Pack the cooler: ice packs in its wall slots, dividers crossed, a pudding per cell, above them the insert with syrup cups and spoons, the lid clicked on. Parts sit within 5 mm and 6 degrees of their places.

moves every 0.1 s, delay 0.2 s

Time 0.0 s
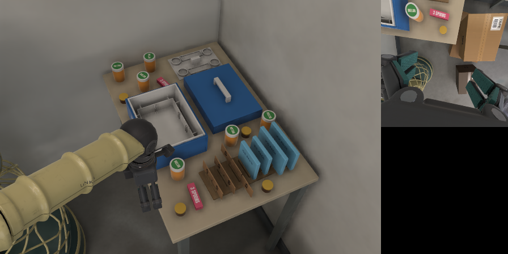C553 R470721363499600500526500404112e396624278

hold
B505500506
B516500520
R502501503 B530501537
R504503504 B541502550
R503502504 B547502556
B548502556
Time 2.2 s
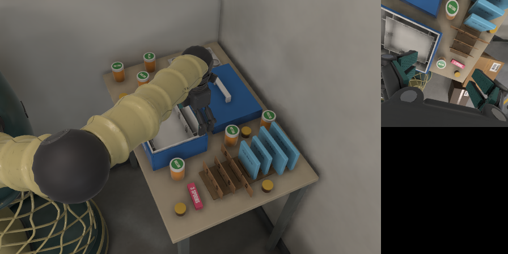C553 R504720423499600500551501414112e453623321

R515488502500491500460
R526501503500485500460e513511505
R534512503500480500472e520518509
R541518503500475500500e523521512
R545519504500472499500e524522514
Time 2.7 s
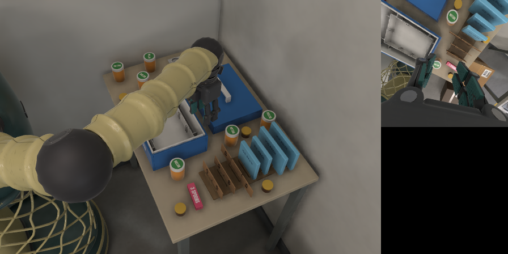C553 R514717424499600500569501427033e457627323

R545519504500472499500e524523516
R546520504500472499500e523523517
R546520504500471499500e522523519
R546520504500471499500e521523520
R546520504500472498500e520524521
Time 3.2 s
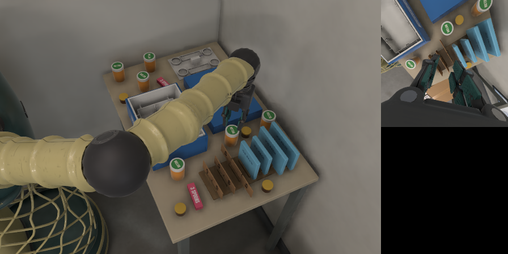C553 R542729426498600500598502479034e470639333

R546520504500472498500e519524522
R546520504500472499500e519525524
R544520504500473499500e517525524
R537525503500477498500
R528529502500482498500
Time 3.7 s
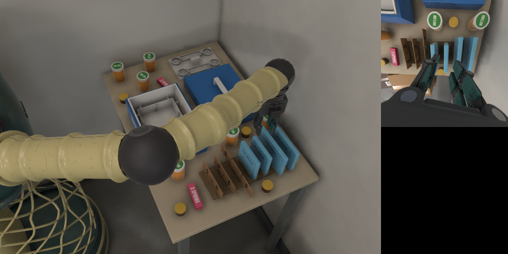C553 R565739427498600500597502526034e481653346

R516525502500490499500
R506519501501496499500
R501509501
R499503500500500499500
hold
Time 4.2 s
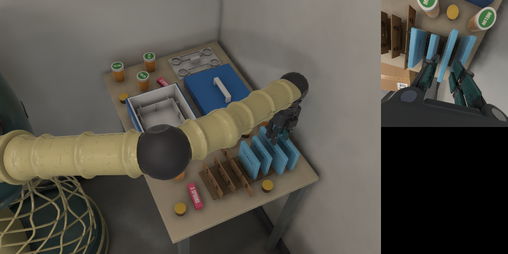C553 R573751428499600500590501543034e486661352

hold
R499499500
hold
R499502503
R499507507
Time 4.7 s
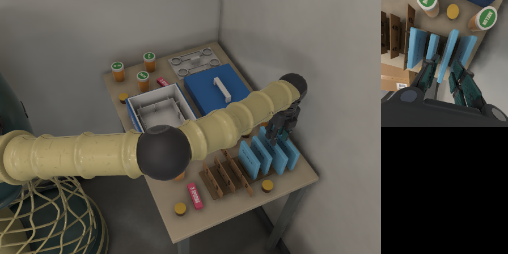C553 R573751428500600500590500543034e486661352

R500513507
R500518504
R499519501e503510500
R499518500e503510499
R500512500500500499500e502506500
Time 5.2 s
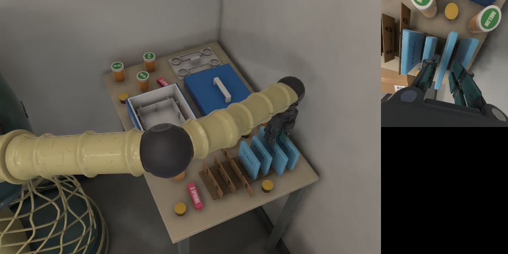C553 R573759430500600500590500543034e487665354

R499505501
hold
hold
R500499500500500500466
hold
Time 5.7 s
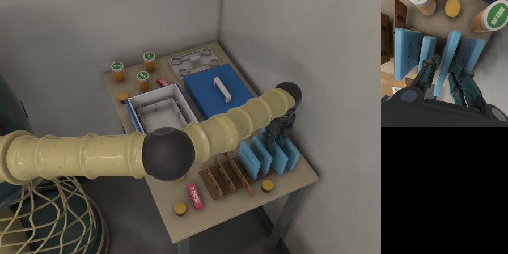C553 R573762430500600500590500543034e488666354

hold
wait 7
R499499501
hold
hold
hold
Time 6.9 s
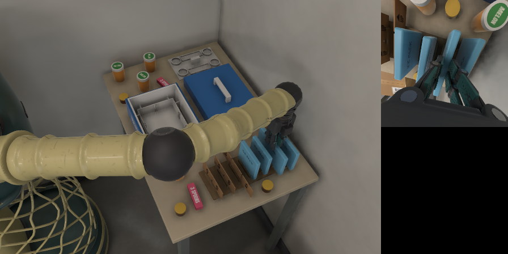C553 R573762430500600500590500543016e488666354

R499490500
R499481500
R499469501
R499460501
R498454501e494483496
R495452502e493483495
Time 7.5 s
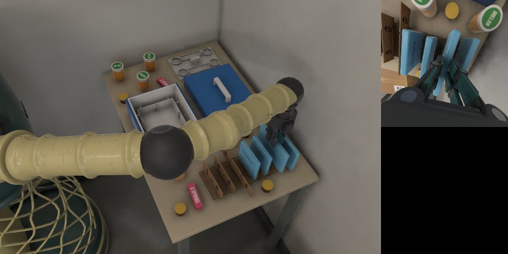C553 R573753430500600500590500543016e486660353

R485457507e491480495
R472466514e491479494
R462479519e491481493
R457491522500501500500e492485493
R455499523500501501500
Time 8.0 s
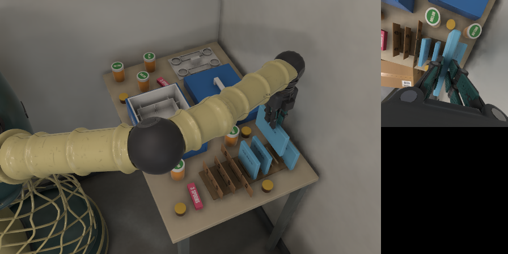C553 R565732434501600500590499543016e481650349

R454500523
R452499523
R452499523e495489500
R453500523e496491502
R454501523500501501500e496490506
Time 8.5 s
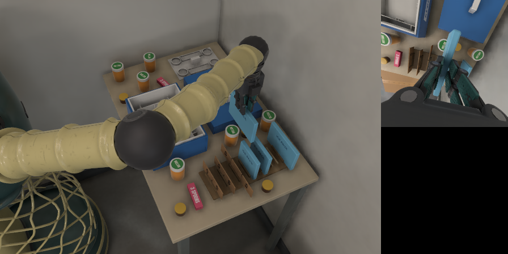C553 R539731447501600500591499542016e477642348

R453500523e495489507
R453499523e495488509
R453499523e495487511
R454499523e496488513
R456500522e496489514
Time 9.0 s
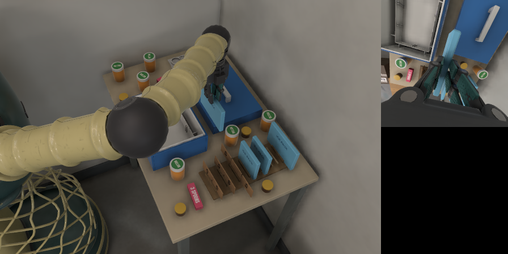C553 R514731459501600499591500541016e474635353

R461501520501501500500e496490514
R471505514
R481511509500500501500
R492522505
R498530501e508511508
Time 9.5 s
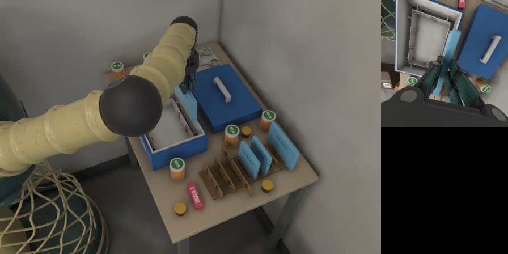C553 R494733469501600500591499540016e473631360

R499527500e508512505
R500519499
R499509500
hold
hold
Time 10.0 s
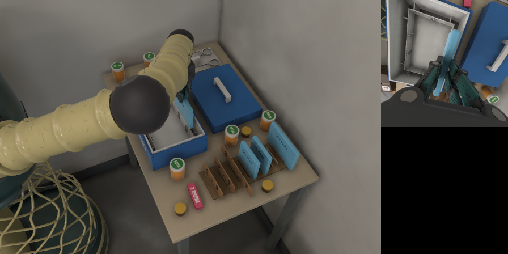C553 R493746469500600500591500540016e476636363

hold
R506503503
R511507505
R508509503
R502510501
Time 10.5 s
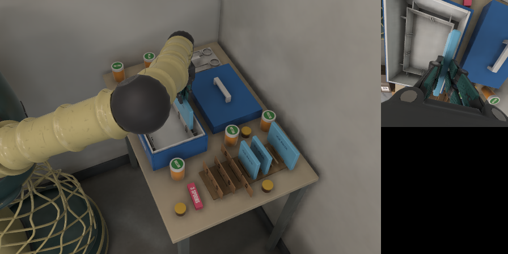C553 R494747470500600500591500541016e477637365

R499513500
R500517500e505509504
R500519500e506511504
R500517500
R499512500
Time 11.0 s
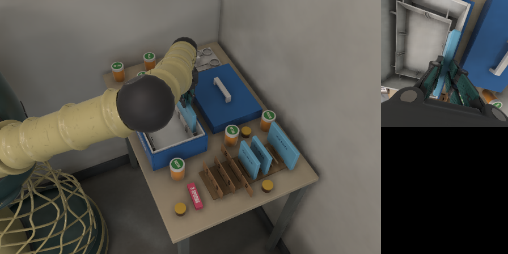C553 R496756471500600500591500541016e479641367

R499507500
R499503500
hold
hold
R500500501500500500510
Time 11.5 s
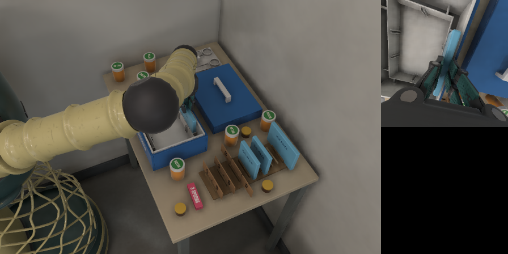C553 R496761471500600500591500541016e480642368

R500500501500500500507
hold
hold
R499498500
R499490500
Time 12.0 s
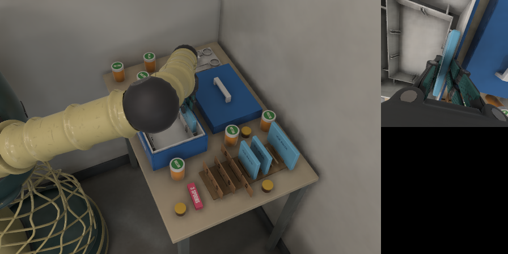C553 R496761471500600500591500541023e480642368

R500481499
R505477498e496494490
R512479495500499500511
R523488491
R533496487
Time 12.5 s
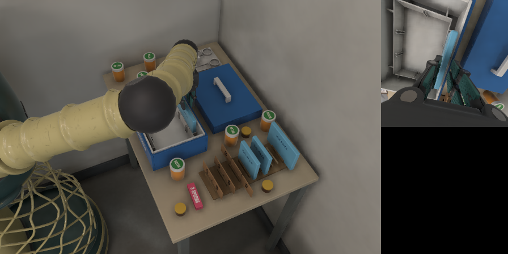C553 R497753470500600500591500541023e478640364

R541500484e505512488
R546501482e506514488
R547501481e505513490
R547501481e505513492
R547500481e505513494
